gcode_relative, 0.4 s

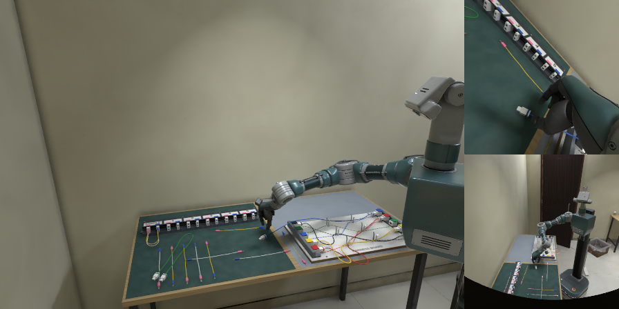R 625 -75 69, 0 0 -100, 87 -49 0, 13, tips 15 27 124, 15 67 125, 7 44 74, -10 40 66, -21 39 60. Base. Camera 89 929 745, 55 -78 -29, -82 -57 -2

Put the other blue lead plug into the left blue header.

G91 G1 X5.5 Y8.1 Z-12.1 A-8.1 B4.4 C-0.4 S12.9
